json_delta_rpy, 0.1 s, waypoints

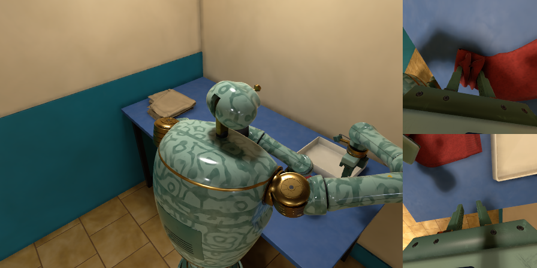R 479 -329 979, 0 0 -100, 98 -17 0, 30. L 350 -89 829, -21 43 -88, 39 -79 -47, 35. Base. Camera -451 -370 1778, 61 52 -61, 63 -78 -4

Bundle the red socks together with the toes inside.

{"right": {"position": {"x": -0.1, "y": 0.0, "z": 0.1}}, "left": {"position": {"x": 3.5, "y": -7.5, "z": 2.0}, "rotation": {"roll": -3.3, "pitch": -1.6, "yaw": 0.0}, "grip": 0.32}, "base": {"forward": -0.1, "left": -0.3, "turn_left": 0.0}}
